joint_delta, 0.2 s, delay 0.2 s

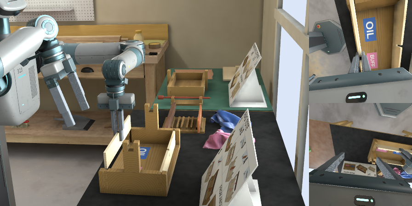R joints 114 75 -77 128 -78 103 -126, 461 -401 1145, 31 0 -95, 0 100 0, 128. L joints 91 6 -88 102 91 -91 5, 502 -89 941, 1 0 -100, 100 -2 1, 9. Torso joints 668. Base. Camera 865 -1544 1559, -14 94 -31, 99 14 -3

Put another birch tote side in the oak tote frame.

L467501474499460521499491 B500500500
